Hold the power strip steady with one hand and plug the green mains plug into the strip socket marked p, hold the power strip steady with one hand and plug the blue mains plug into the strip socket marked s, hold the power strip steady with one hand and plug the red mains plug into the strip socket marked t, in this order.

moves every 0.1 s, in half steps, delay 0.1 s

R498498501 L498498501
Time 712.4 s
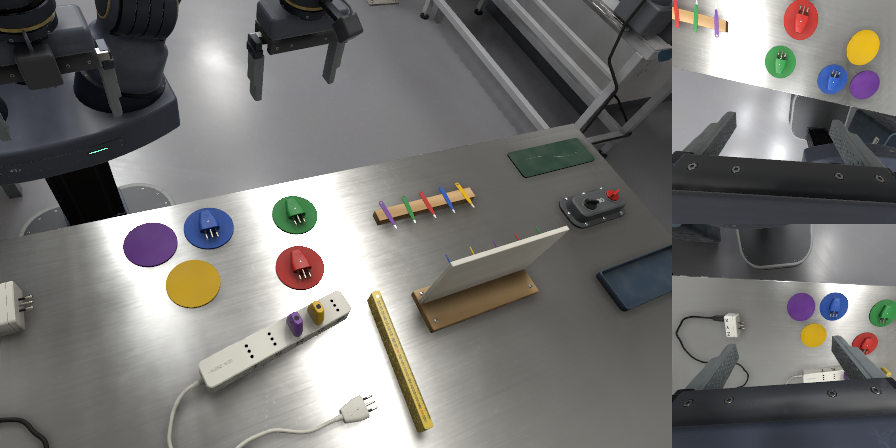C555 R434610354500600500587500549110e359544376 L502613388500600500413500450110e460546454

R502504496503504498500 L499504498499498498500
R510514489508510497496 L501512494495496496500
R517524479514518496500 L505518492492496495500
R527534473518526495497 L508522490491494494500
R533538466523530495500 L509530485487492492500
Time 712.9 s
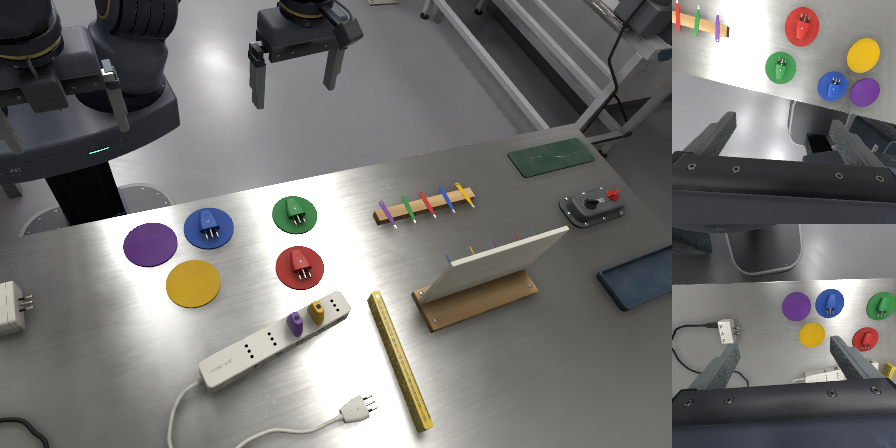C555 R437613351503600508592494540103e362545374 L503617386502600496415500448110e460546454

R534540464524530494497 L512538482486490490500
R534538464523530492500 L514542481485490488500
R536538464522530493497 L514544481482490488494
R536540464523530495500 L512544482482490488500
R535538465524530494497 L513542484483490489488
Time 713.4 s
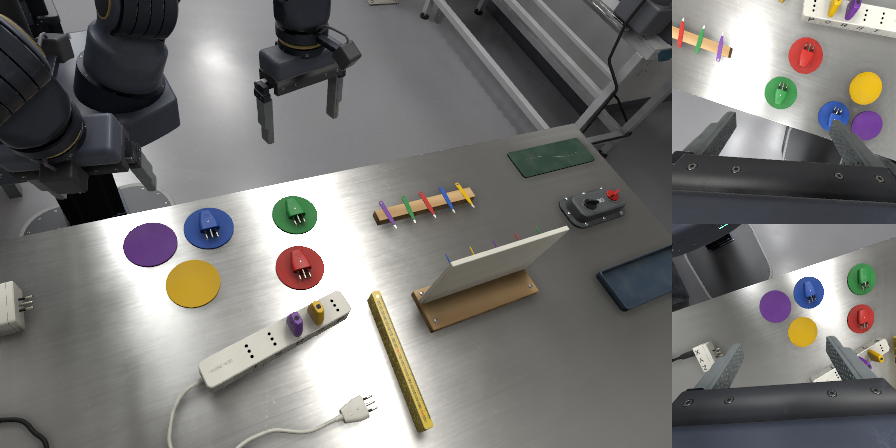C555 R448625341513595527598484510097e373552364 L507628381513598483420501440110e460546454

R534538464523530492500 L512544485482494488500
R535538463522530493497 L510546489481496489483
R536536464522530493500 L507546496481500489500
R536538464523530492497 L506546498482502488495
R537538462523530492500 L502544499482504488500
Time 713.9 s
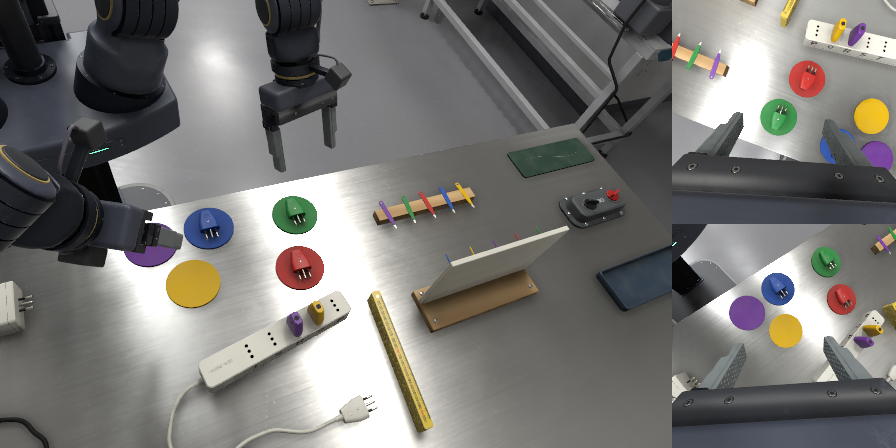C555 R458635330528586542595480478088e381562352 L511641378524592468422499437088e461547454

R536538460523532495497 L499542503481508489494
R537536462523532495500 L497542507481510489500
R535534463523530492497 L495538510483512489494
R530530466519526492500 L494532509487512492500
R521522474514520496500 L495522508491508494500
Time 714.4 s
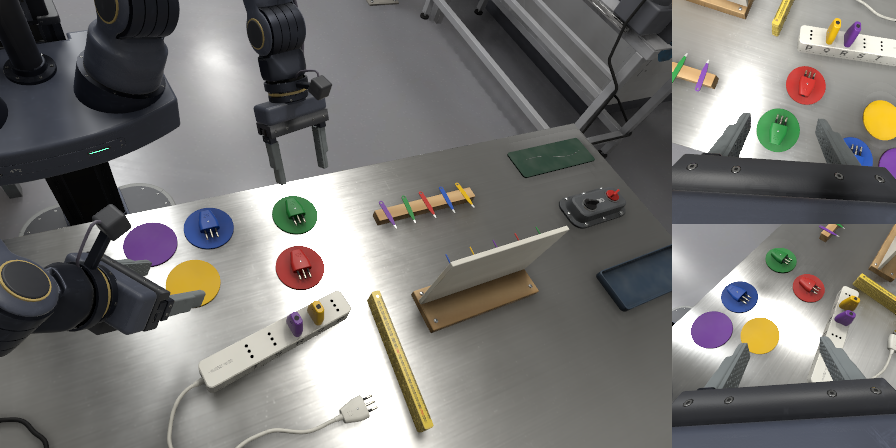C555 R469646319546574550583483448082e386575341 L511653379529582451417497445076e463547452

R517516482509514496500 L495516508494506494500
R515516486509512496500 L495516508494506494500
R515516483509514496497 L495516508494506494492
R519518478512518497500 L497518509494508494500
R523522473516520495500 L494522509491510494500
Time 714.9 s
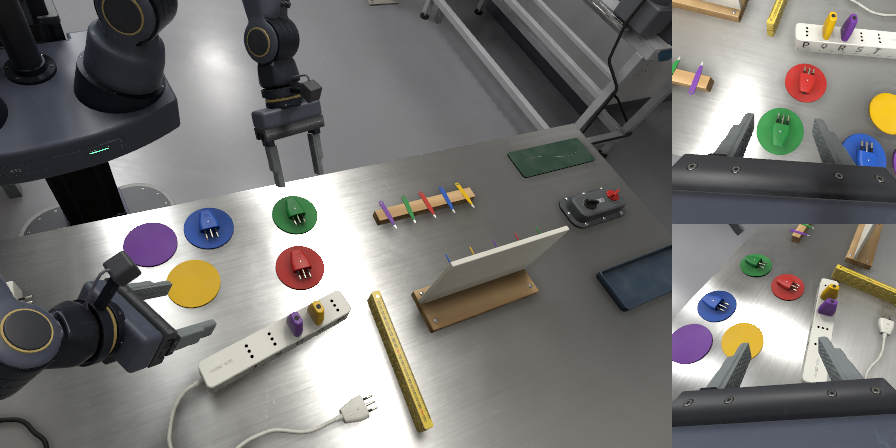C555 R474651314555567550575487435079e388583335 L510658381530578445413498450068e469550455

R525526469517522496500 L495524510488510493494
R530530466518524495500 L495522510488510493500
R532532465520526494496 L495522510490510492496
R527528468517524494500 L494520509491508494500
R518518476511518495500 L494514506492506495500
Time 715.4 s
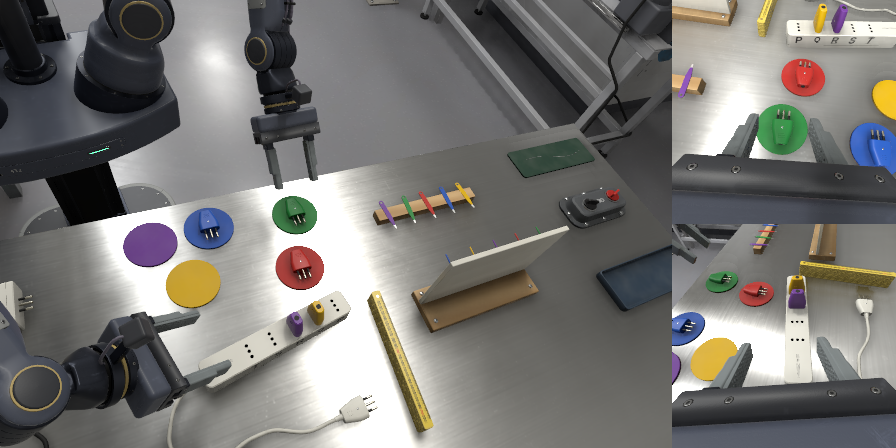C555 R483659305568556547558497419075e390596329 L509665383529570435409499459058e480559465

R507508488506510498500 L496508505
hold
hold
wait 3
R497496502 L497496502
R495496503
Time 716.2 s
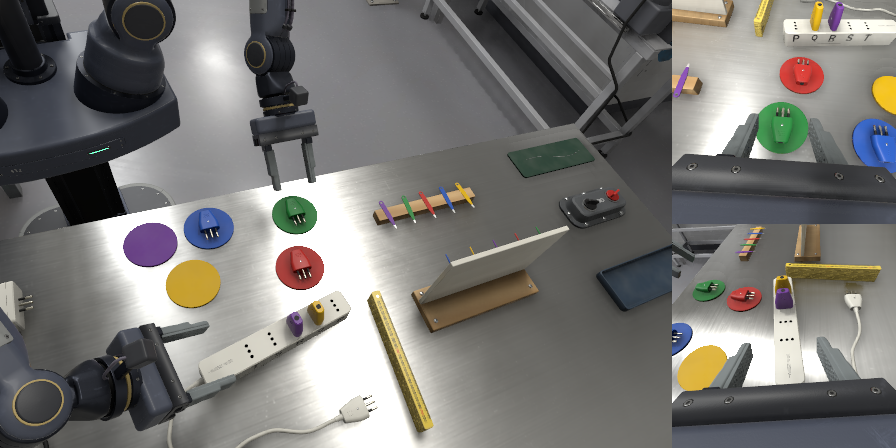C555 R485661302572553545553500415075e391601328 L509667384529568433408500460058e484563468

hold
hold
R497500499
R497512499 L499506498
R499526498499500498497 L500518493e524518494
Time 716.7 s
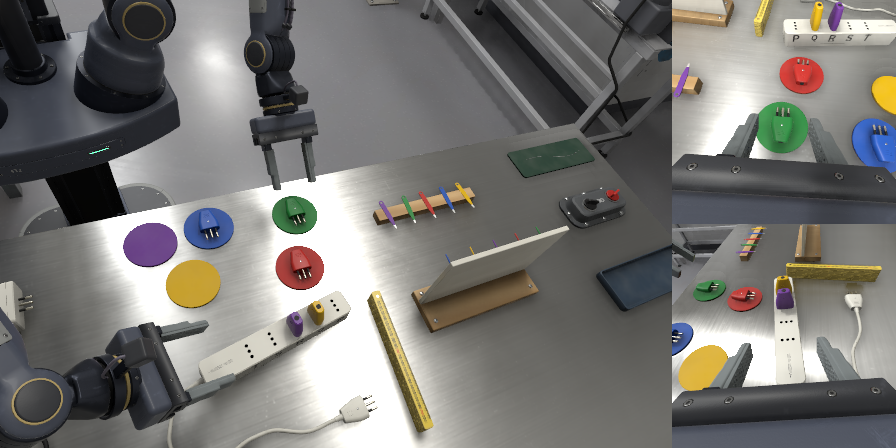C555 R484661303572553545553500415075e391600328 L509667384529568433408500460058e483563469

R501546497 L502534489502502499500e542532484
R501558497 L506546487e551540479
R499554498502500499500 L506544487e545540478
R497548499 L502536489e537534480
R497534499499500498492 L501524494e526524485
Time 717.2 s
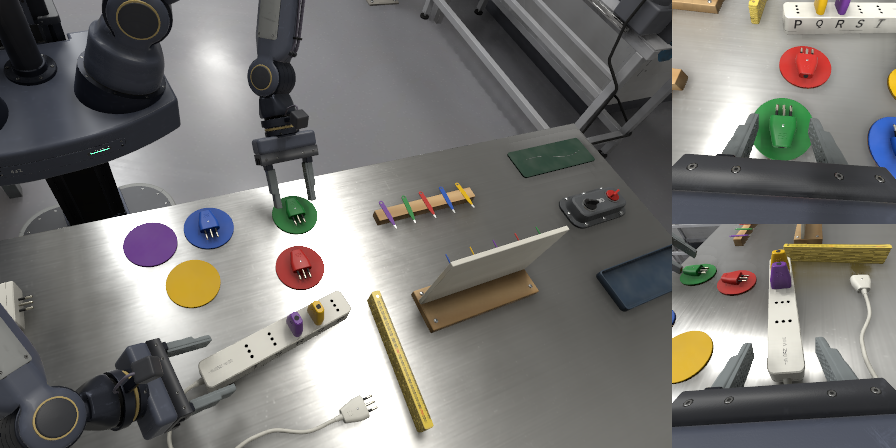C555 R485675302572553545553500415072e392610326 L511677380528568433408500461058e494572465

R497526502 L498518497
R497514502 L499510498
hold
R498498501 L498498501
R498498501500500500460 L497498502500500500460
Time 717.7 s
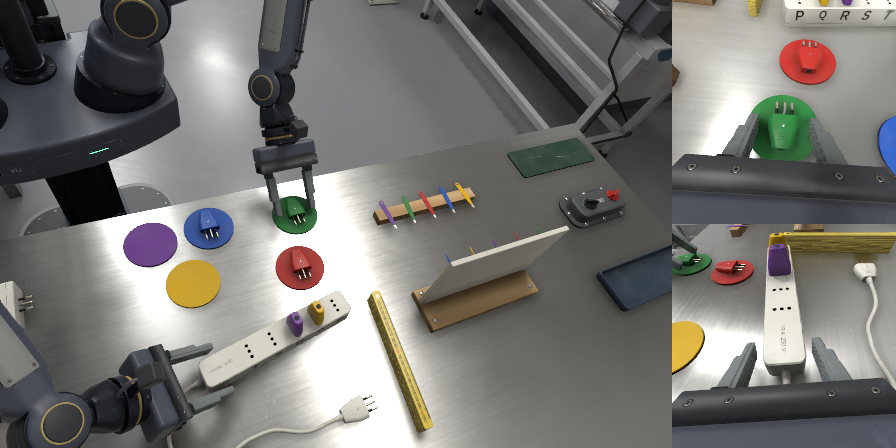C555 R485680302572553545553499415064e393614326 L511681379529568433408500461058e498576462

R498498501500500500460 L498498501500500500460
R496498501500500500460 L498498501500500500460
R497498502500500500490
R497498502500500500490
R498498501500500500490 L497498499500500500460
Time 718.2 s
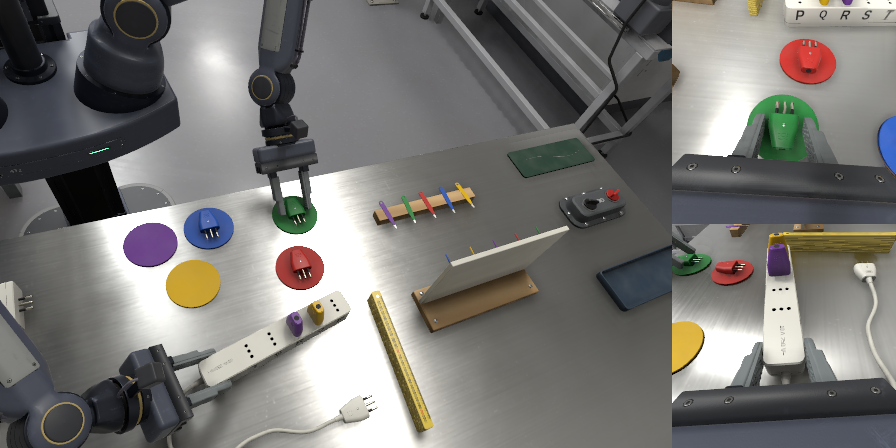C555 R485680302572553545553500415044e393614326 L511681379528569433408500461037e498576463

L497498499500500500490
L498498501500500500490
L498496501500500500490
hold
R496498501
hold
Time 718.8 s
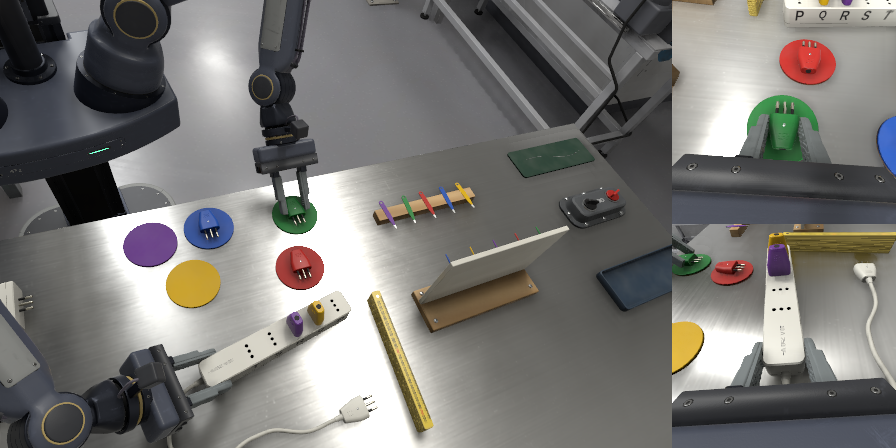C555 R485680302572553545553500415044e393614326 L511681379528569433408500461035e498575462

hold
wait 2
L497482502502502499500
L497464502505504497500
R497498502 L497442502516510495500
L497428502523518492500
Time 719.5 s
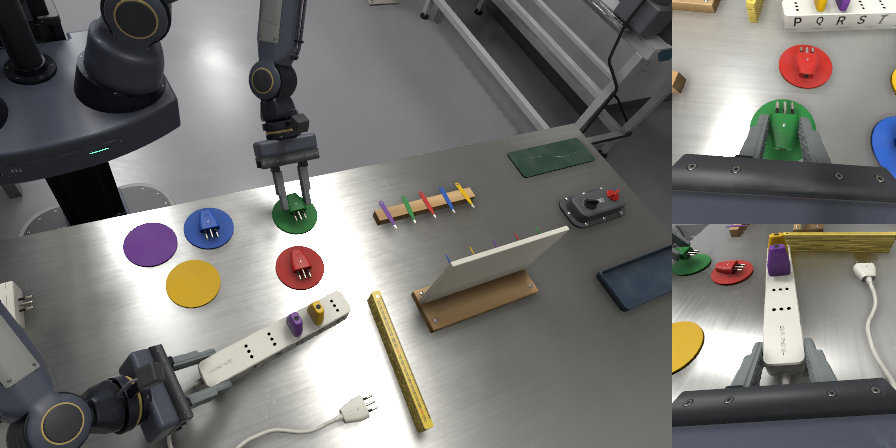C555 R485680302572553545553499415044e393614326 L511676380528571435407502463035e494571462

L497436499528520491500
L498450494526518492500
L501460487523516492500
R498498501 L503472483522514493500
L505480482522514493500e479486461
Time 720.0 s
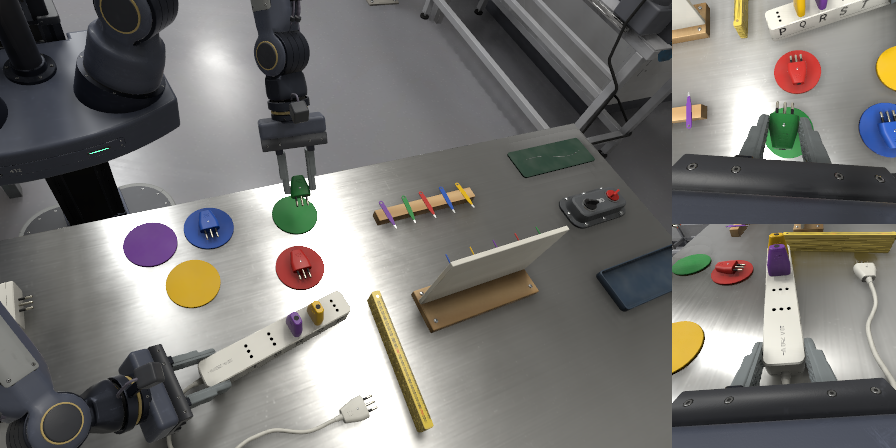C555 R485680302572553545553500415044e393614326 L511662378524583449403516482035e475553452

L506486477523516492500
L507490471527518490500
L510492465530522488500
L511496462533522488500
L511498462531522489500
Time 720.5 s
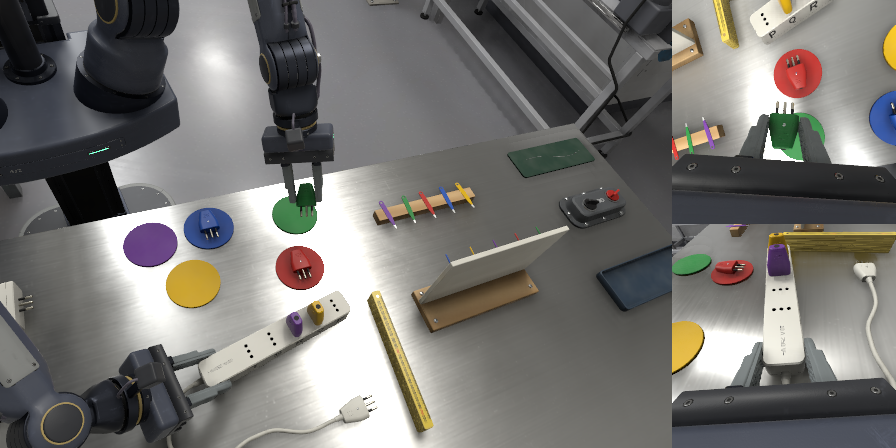C555 R485680302572553545553500415044e393614326 L514659370524591467404527504035e472551441

L511498462529520490500
L510496460531522489500
L510496460531522489500
L511496462531520489500
L511496462529520490500
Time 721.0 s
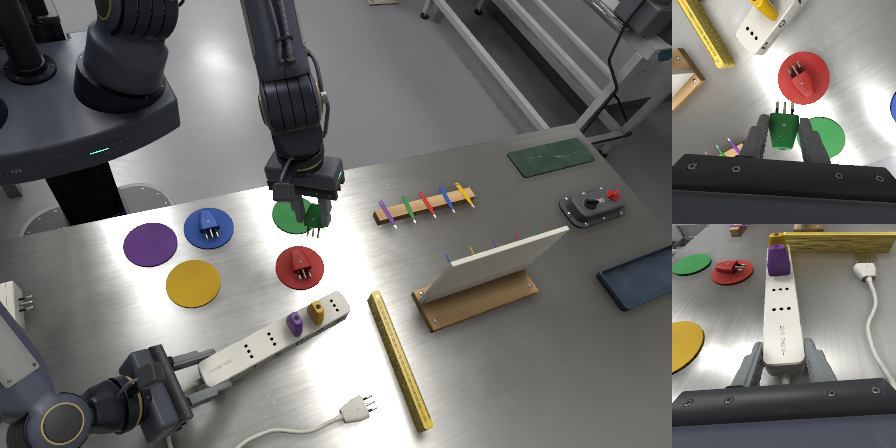C555 R485680302572553545553500415044e393614326 L517659359528595490410530532035e476555425

L513496461531522489500
L513494461531522489500
L513494461530520488500
L514494462530520488500
L514494462529522490500
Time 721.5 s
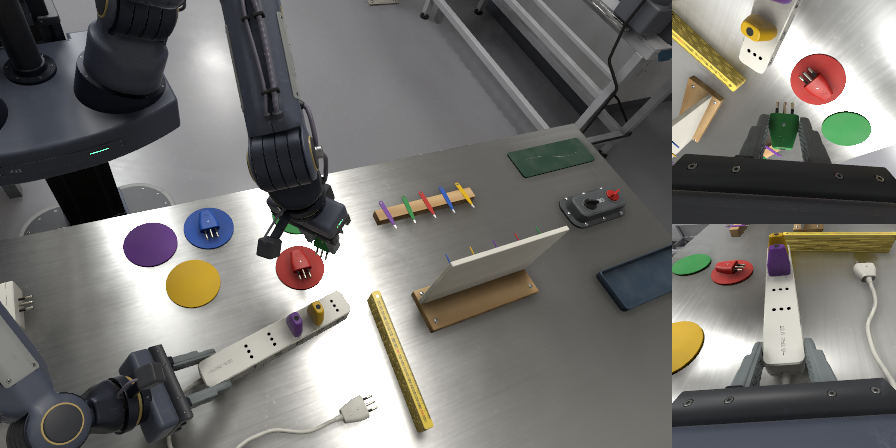C555 R485680302572553545553500415044e393614326 L521658348538592511422525557035e477563408

L513494461529522490500
L513494461531520489500
L513492461531520489500
L513492461528522489500
L514492460528522489500
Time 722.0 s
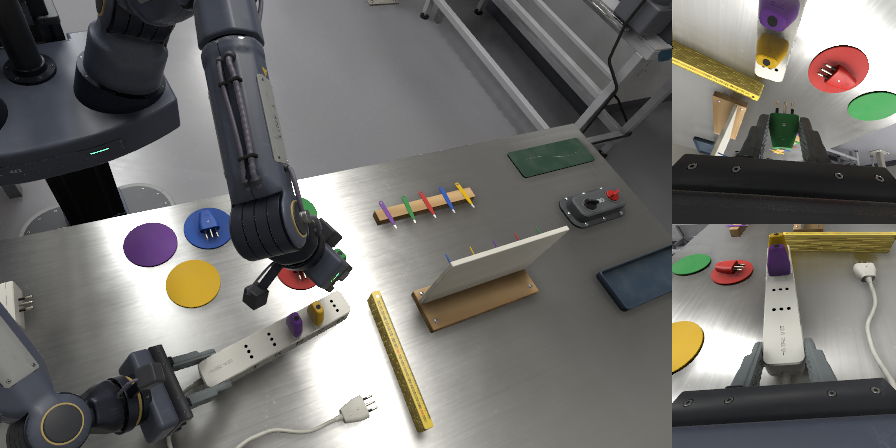C555 R485680302572553545553500415044e393614326 L526656337549582528437511577035e474575390

L513492465527518490500
L509494473522514493500
L505496485511510495500
hold
hold
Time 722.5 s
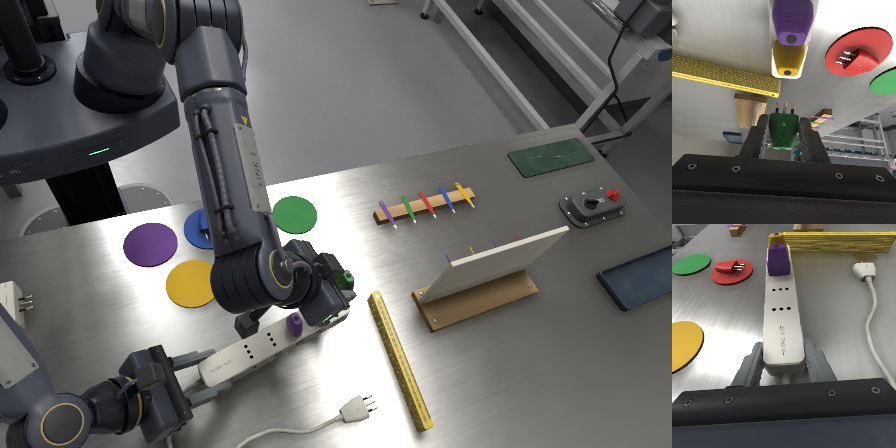C555 R485680302572553545553500415044e393614326 L528655329559573535448500586035e470587379

hold
hold
L498510501502498499500
L498522501
L498540501500498500500
L498548501
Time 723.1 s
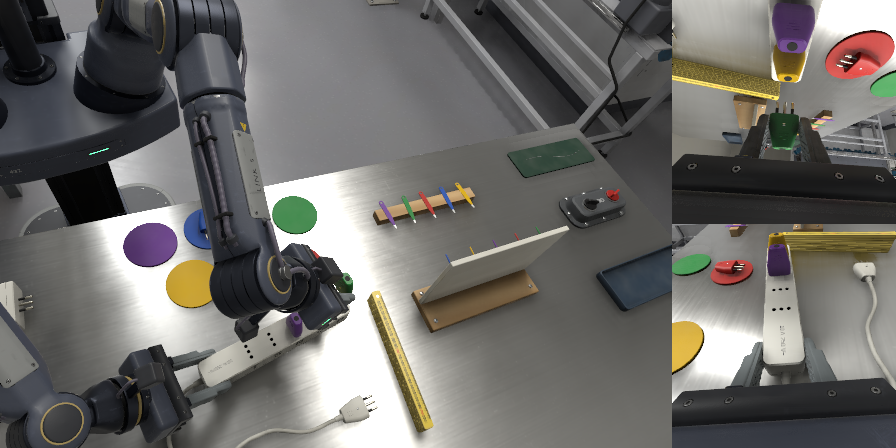C555 R485680302572553545553500415044e393614326 L528658329559572536448500585035e470588378

L497546502
L497534502
L498522501
L499514503
L499512503
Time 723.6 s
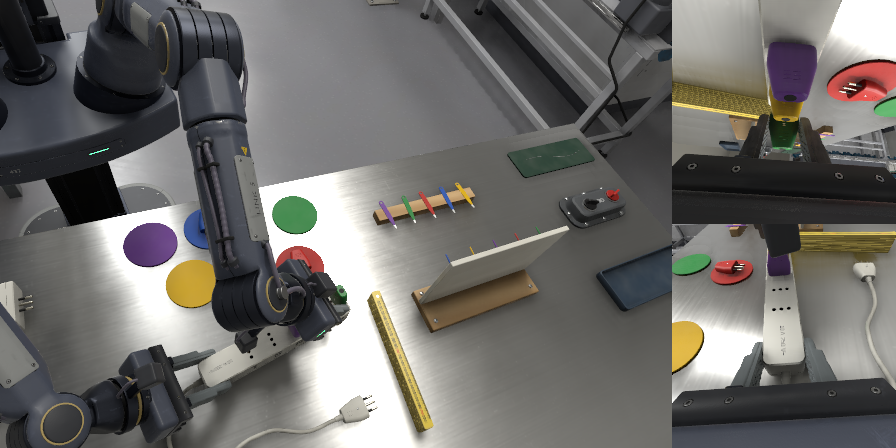C555 R485680302572553545553500415044e393614326 L528669329558573537447500585035e471594376

L497512502
hold
L498506501
hold
hold
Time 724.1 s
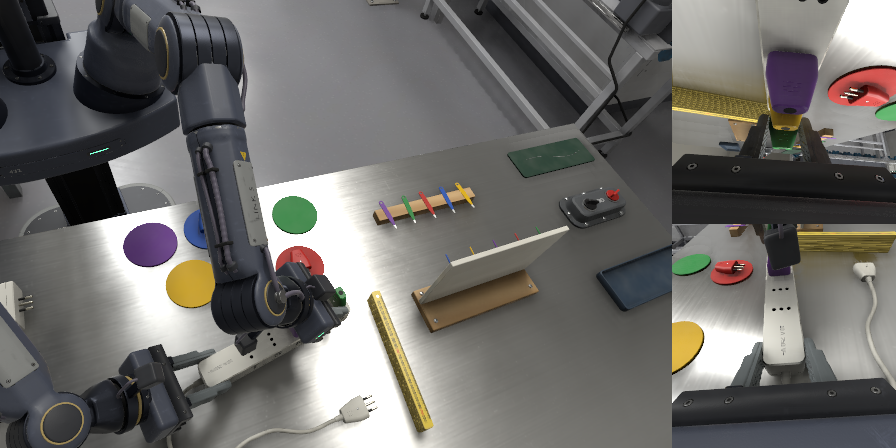C555 R485680302572553545553500415044e393614326 L528670329559572537447500585035e471595375

L498512501
L499520503
L499524503
L499522503
L499526503
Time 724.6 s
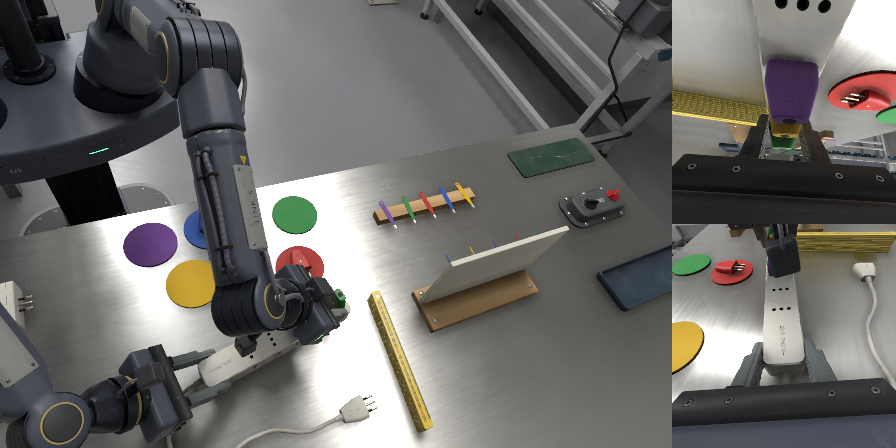C555 R485680302572553545553500415044e393614326 L528672329559572537447500585035e471596375

L499528503
hold
hold
L499510503
L499502503
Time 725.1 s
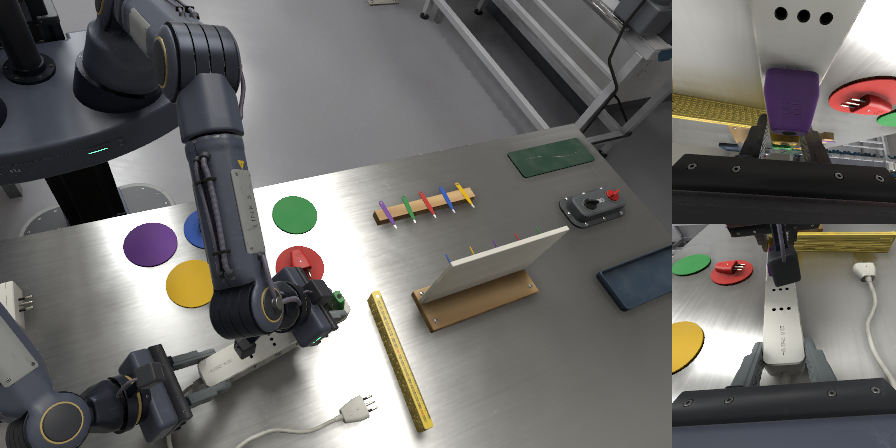C555 R485680302572553545553500415044e393614326 L528674329560571537447500585035e471597374

L499496503
L499492503
hold
hold
hold
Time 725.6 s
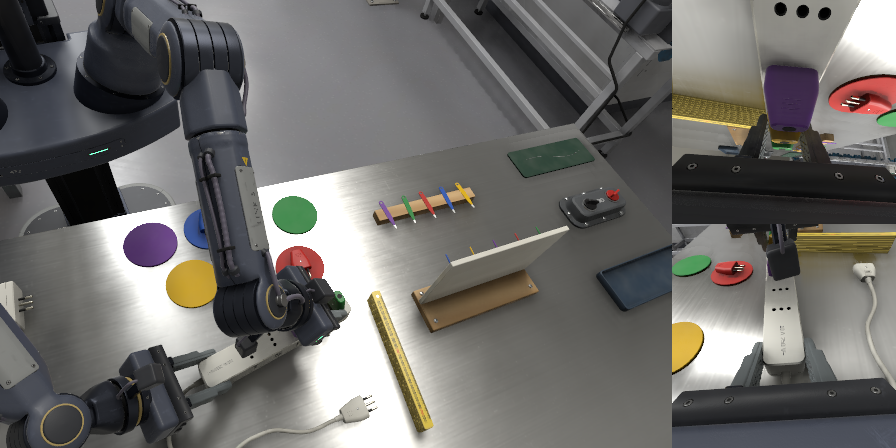C555 R485680302572552545553500415044e393614326 L528673329558573536447500585035e471596375

L499494503500500500523
hold
hold
L497498502
hold
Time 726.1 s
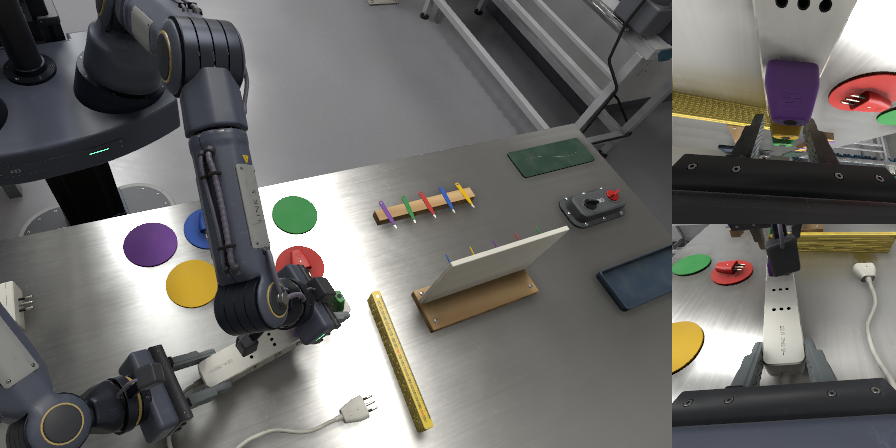C555 R485680302572553545553499415044e393614326 L529672329558573536447500585053e471595375

hold
hold
hold
L498482501498498501500
L498464501494496502500
L497438502489492502500
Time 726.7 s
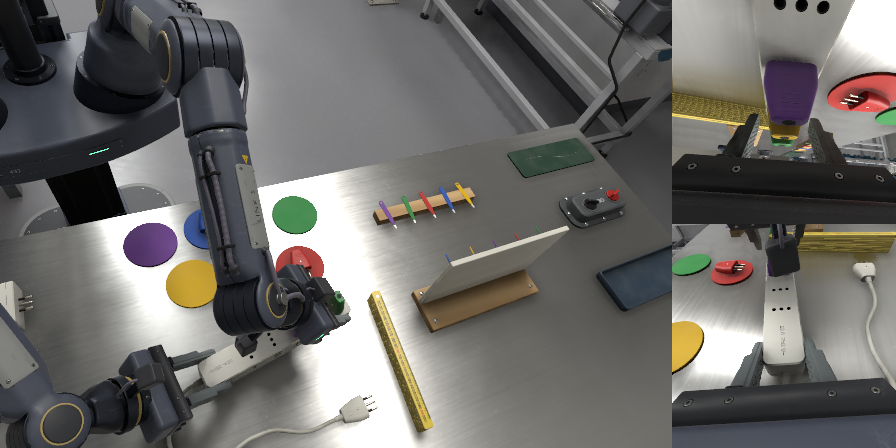C555 R485680302572553545553500415044e393614326 L528672329558573537447500585058e471595375

L492424505486488504500
L482430512478484507500
L468450521473480510500
L459472529471478510500e512442552
L454488532471478510500
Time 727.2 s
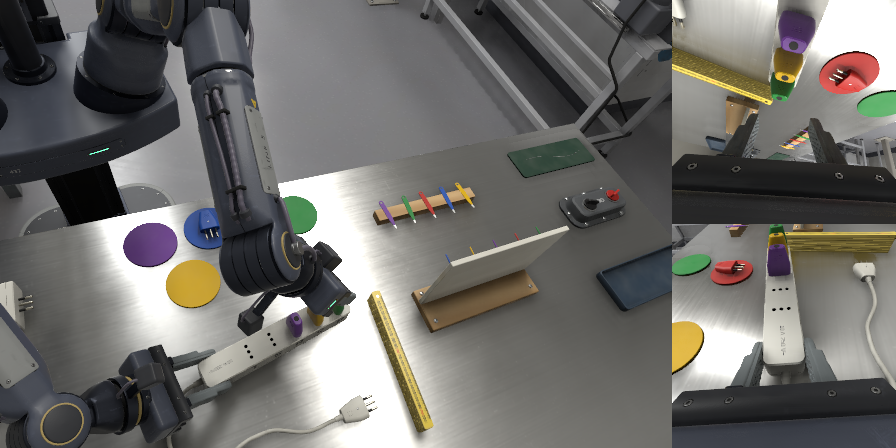C555 R485680302572553545553500415044e393614326 L525656331549582530436510576058e472581384

L455500534471478510500
L454504535471478510500
L454506535471478510500
L454506532469478511500
L454506532469476511500
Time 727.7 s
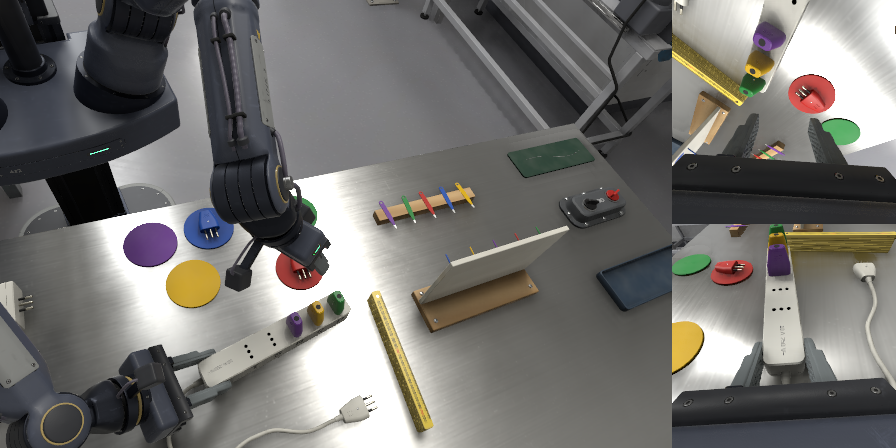C555 R485680302572553545553500415044e393614326 L513655340538592514421524557058e473566400

L454508532472478511500
L454510532472478511500
L454508532471478510500
L455510534469478511500
L454510532469478511500
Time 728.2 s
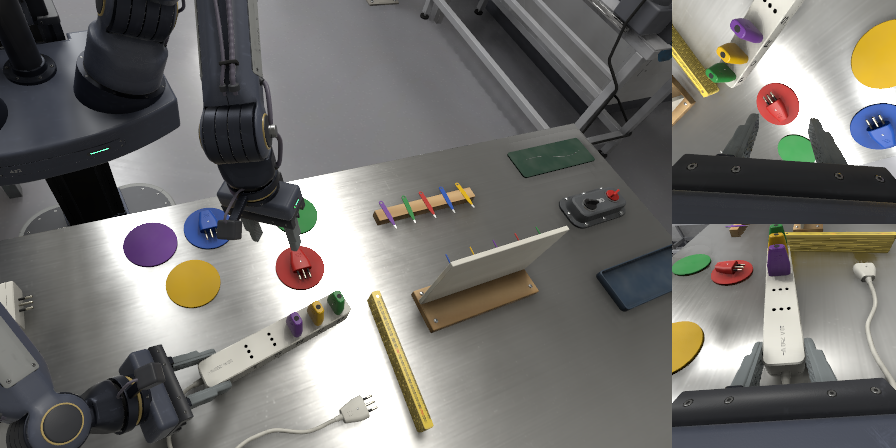C555 R485680302572553545553500415044e393614326 L501658348528596494409528530058e471556415

L456510531471478510500
L454510532471478510500
L455510534469478511500
L457510533471478510500
L462510530472480509500
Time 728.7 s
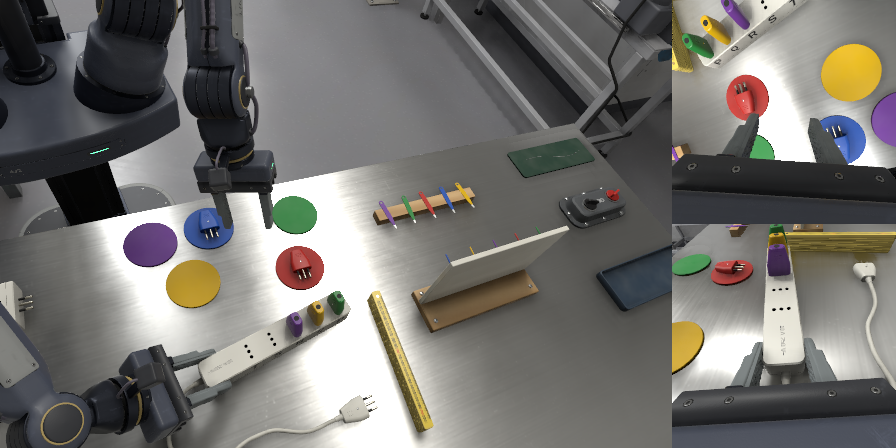C555 R485680302572553545553500415044e393614326 L489661357522593471403524503058e467550428

L464510526474482508500
L469508522478484507500e459486496
L477504515484488505500e471492493
L481506515492492505500e494498499
L482508516493492504500e519504511
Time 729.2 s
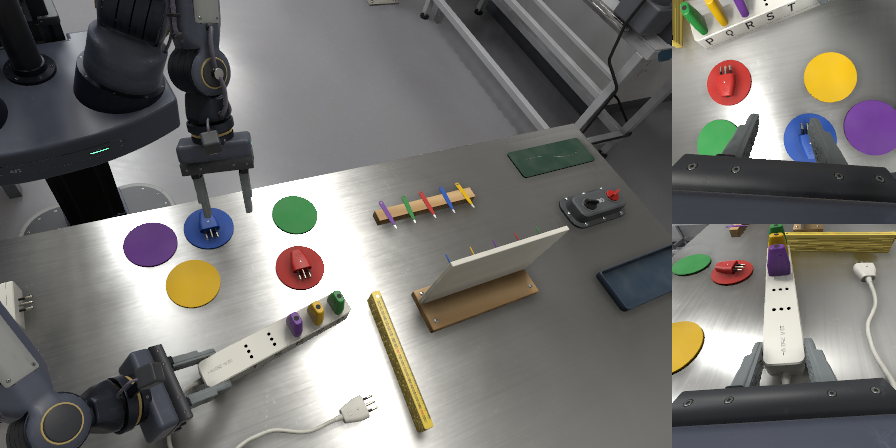C555 R485680302572553545553500415044e393614326 L481663363522587455403516483058e458546431

L485504514491492504500e535508520
L488500510489492502500
L484502513488490503500
L473506520480486506500
L467506526474482508500
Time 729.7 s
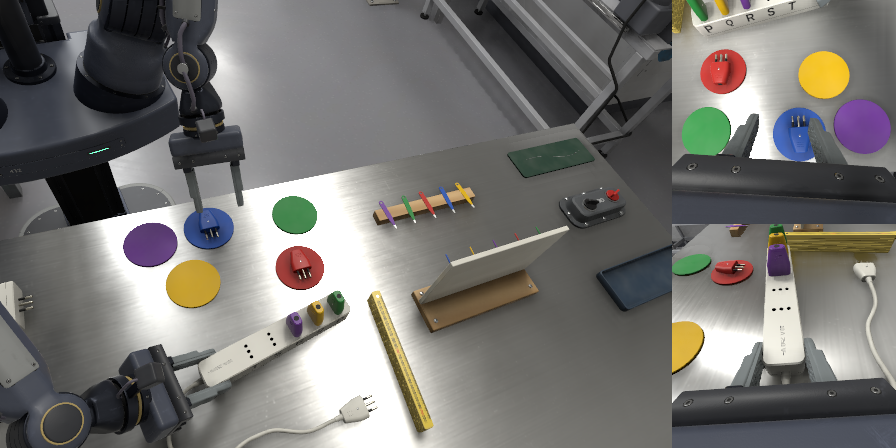C555 R485680302572553545553500415044e393614326 L477665367523583450404511475058e465548435

L469504522476484506500
L474502515482488505500
L484500508491494504500
hold
hold
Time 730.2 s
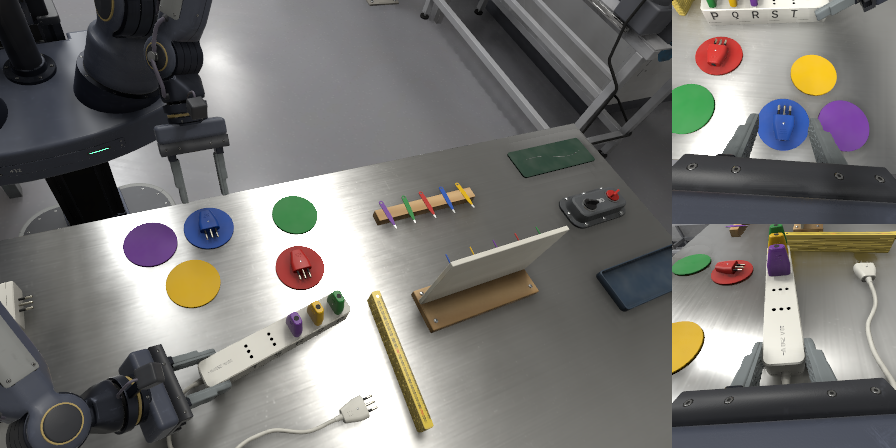C555 R485680302572553545553500415044e393614326 L470666371526575438408500462058e473552436

L498502501
L499510498
L501520494e536524474
L503536491e560546461
L502548489e576564452
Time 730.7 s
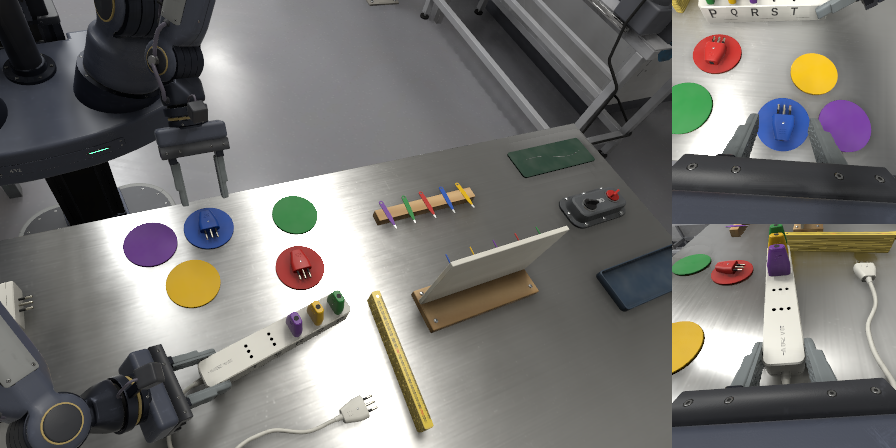C555 R485680302572553545553500415044e393614326 L470668371525575438407500462058e476554433

L501546487e571568458
L502538492e556560473
L501528494e541546483
L499520496e530536488
Le516518495
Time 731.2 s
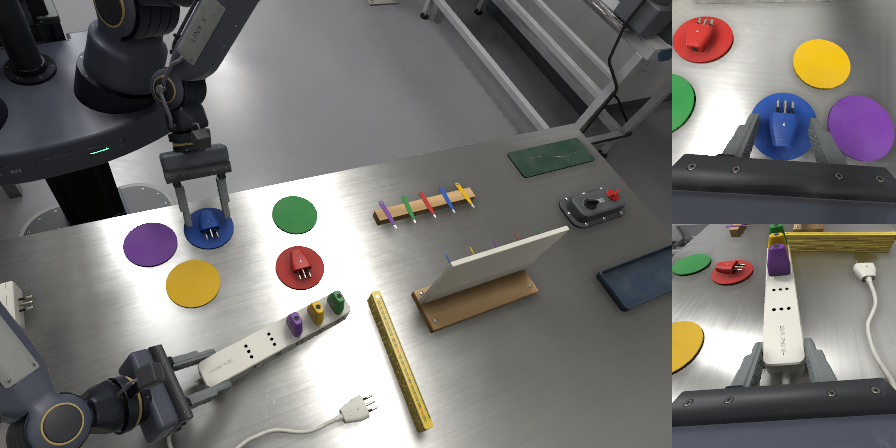C555 R485680302572553545553500415044e393614326 L471680368525575439408500462058e493570424

L498502501
hold
L498500501500500500460
L498498501500500500460
L498498501500500500460
hold
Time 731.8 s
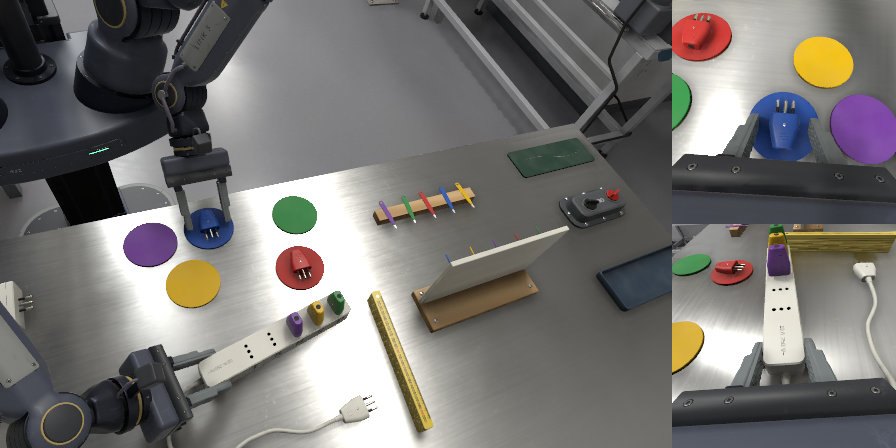C555 R485680302572553545553500415044e393614326 L471681367525575438407500462058e495572424

hold
L498498501500500500460
L498498501500500500490
L498498501500500500490
L498500501500500500490
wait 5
L497484502
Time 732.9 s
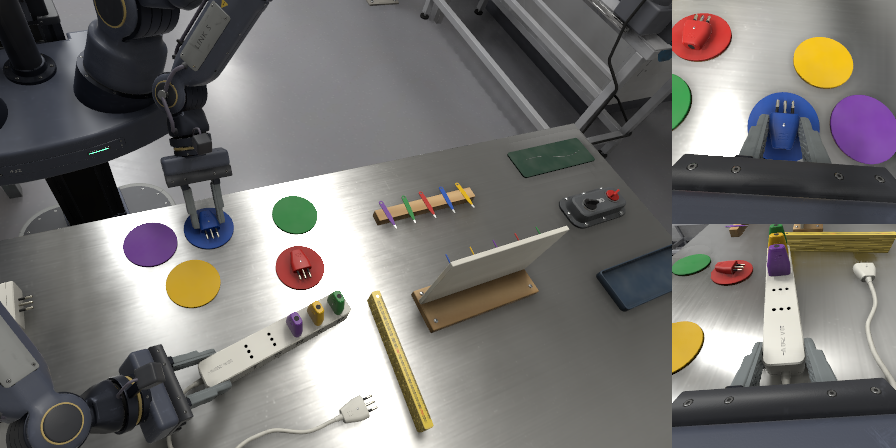C555 R485680302572553545553500415044e393614326 L471681367525575438407500462035e495572424

L497466502501496504500
L499446503504488514500
L499434503507482522500
L498438501509480525500
L498448497508482523500e412442545
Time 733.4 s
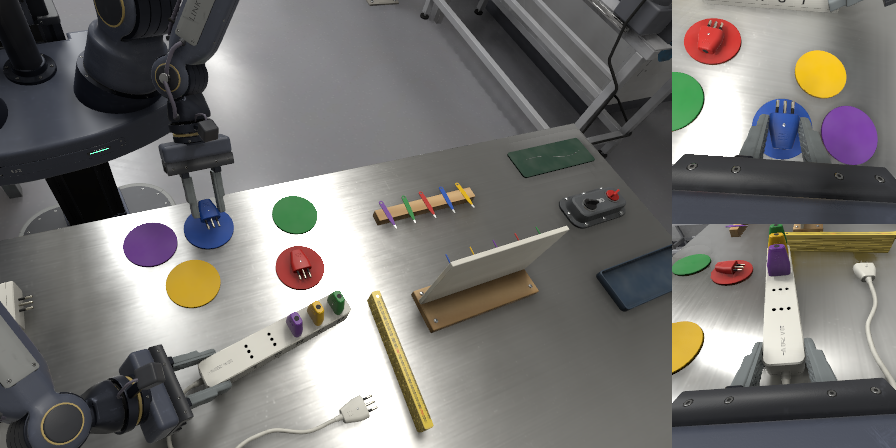C555 R485680302572553545553500415044e393614326 L472671368523579443411493455035e483558435

L500460493507484522500e433462525
L504472488506484520500
L507480488504486517500
L508484487504486517500
L511488483506484520500
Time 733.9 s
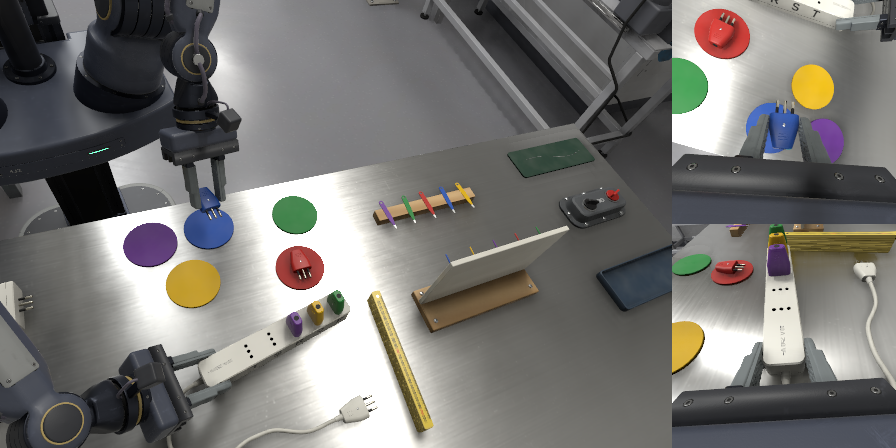C555 R485680302572553545553500415044e393614326 L473661365515586451422480441035e467549442

L514492477508482523500
L516496473509480525500
L518496469509478528500
L519496466507478529500e550530482
L519498466509478528500e549532480
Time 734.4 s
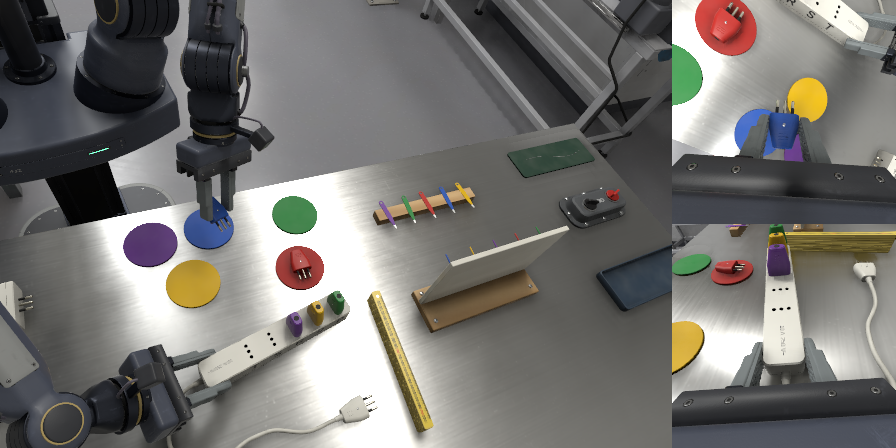C555 R485680302572553545553500415044e393614326 L477659358503591459440469427035e474552440

L520498465509478528500
L519498464509478528500
L520496465509478528500
L520496465509478528500
L519496464509478528500
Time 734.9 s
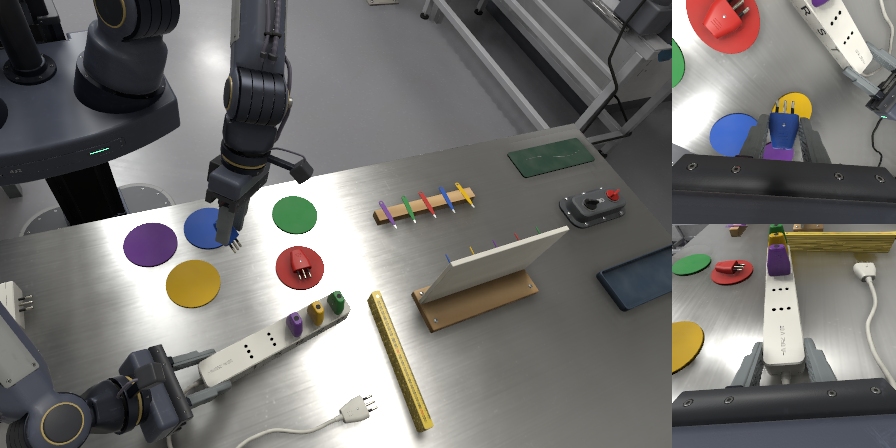C555 R485680302572553545553500415044e393614326 L483659349486593465466463414035e485561434

L519496464509476528500
L520496465509476528500
L520496465509478528500
L521496462509478528500
L521494462508478526500
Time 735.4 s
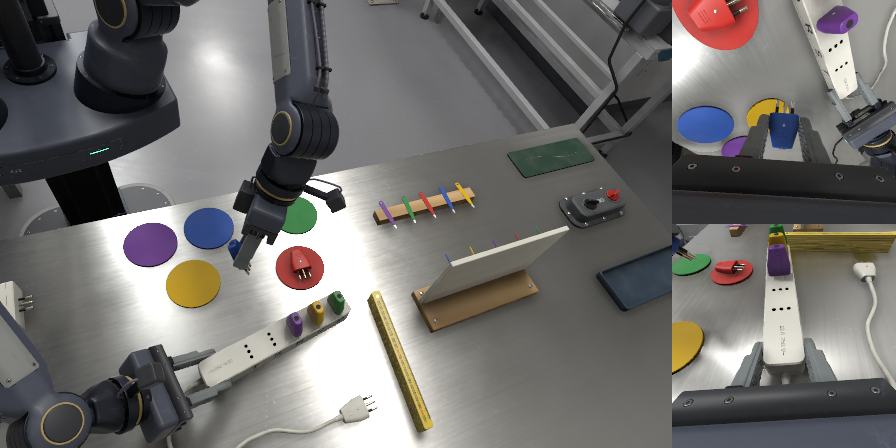C555 R485680302572553545553500415044e393614326 L489658338468590469495466406035e493570426

L518494462508478526500
L518494462509478528500
L519494464509478528500
L521494462509478528500
L520494461509476528500
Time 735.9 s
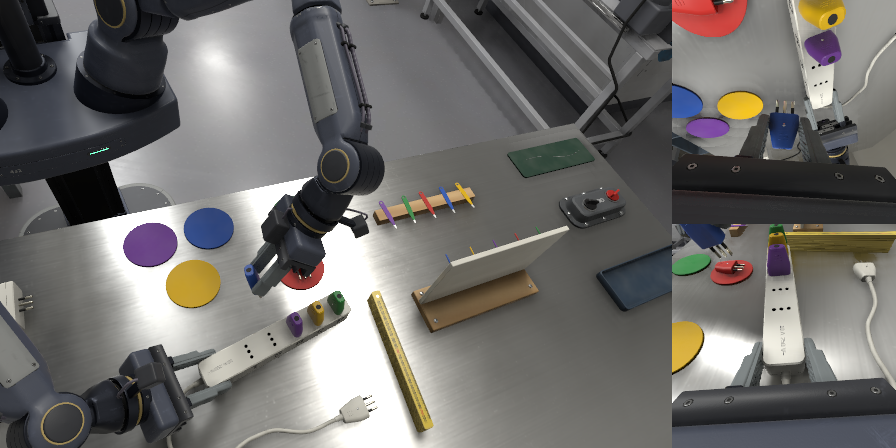C555 R485680302572553545553500415044e393614326 L495657328452582468523476406035e499581417

L520494461509476528500
L521494462509478528500
L521494462508478526500
L517494467507482522500
L511494476505486516500
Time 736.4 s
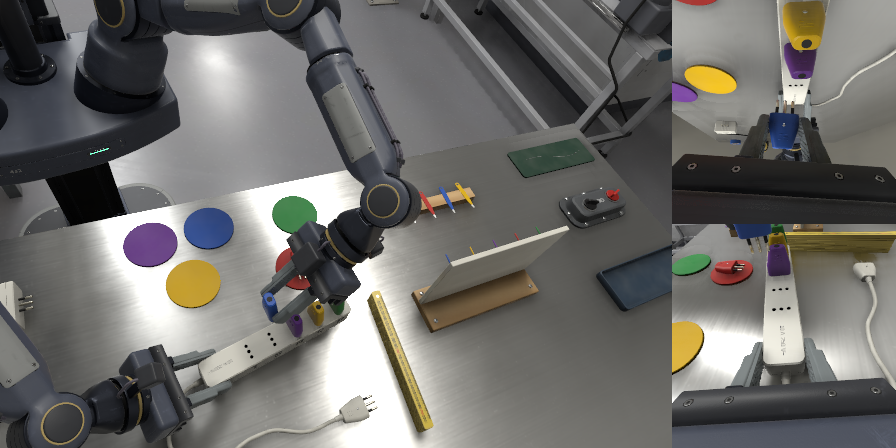C555 R485680302572553545553500415044e393614326 L502656317439570463547494412035e502595407

L506496487502492511500
hold
hold
hold
hold
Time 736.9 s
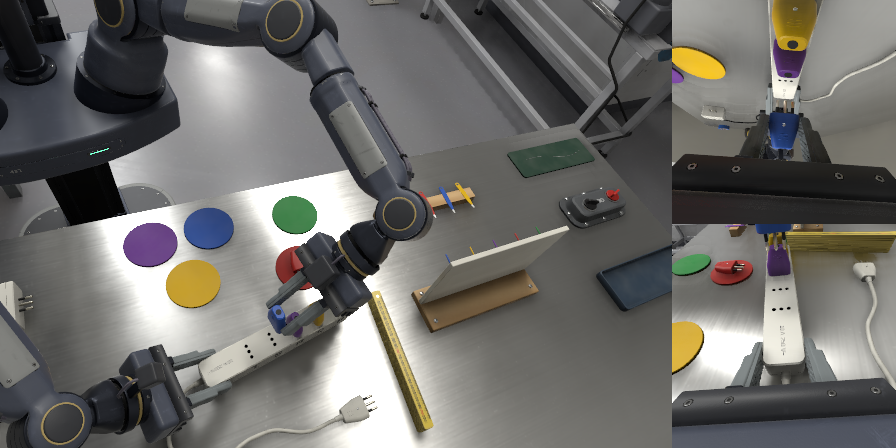C555 R485680302572553545553500415044e393614326 L504656314436566460553500415035e502600403

L496508501
L496522501
L497540502502498499500
L497548502
L497544502
L498532501
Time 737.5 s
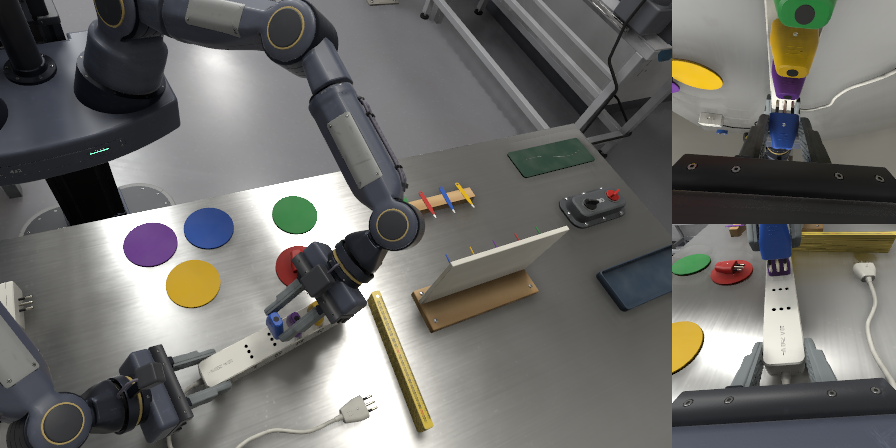C555 R485680302572553545553500415044e393614326 L504663314437566460553500415035e502603403

L498522501
L498514501e505522497
L497512502e506520498
L497512502e502514496
Le498506494
